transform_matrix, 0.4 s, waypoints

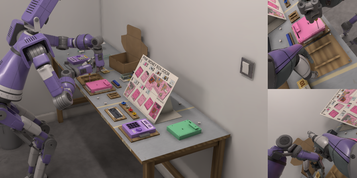R 472 2 162, 65 76 4, 76 -65 11, 0, tips 66 95 80, 23 44 59, 5 42 50, -12 41 47. L 530 81 68, -5 57 -82, -8 82 57, 18, tips 15 -24 124, 15 -70 125, 7 -43 74, -10 -40 66. Base. Camera -324 -2287 1122, 40 81 -44, 90 -44 0
right matrix: -0.111 0.755 0.646 0.472 0.038 -0.646 0.762 0.002 0.993 0.109 0.043 0.162; gripper: 0.000; thumb: 0.066 0.095 0.080; index: 0.023 0.044 0.059; middle: 0.005 0.042 0.050; ring: -0.012 0.041 0.047
left matrix: -0.996 -0.078 -0.050 0.530 -0.092 0.815 0.572 0.081 -0.004 0.574 -0.819 0.068; gripper: 0.018; thumb: 0.015 -0.024 0.124; index: 0.015 -0.070 0.125; middle: 0.007 -0.043 0.074; ring: -0.010 -0.040 0.066
base: 0.000 0.000 0.000

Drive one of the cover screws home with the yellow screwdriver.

right matrix: -0.104 0.573 0.813 0.485 0.048 -0.814 0.579 -0.008 0.993 0.099 0.057 0.158; thumb: 0.065 0.095 0.080; index: 0.023 0.048 0.056; middle: 0.005 0.047 0.052; ring: -0.013 0.044 0.047
left matrix: -0.996 -0.077 -0.051 0.531 -0.092 0.815 0.572 0.081 -0.003 0.574 -0.819 0.068; index: 0.015 -0.069 0.125; middle: 0.007 -0.043 0.075
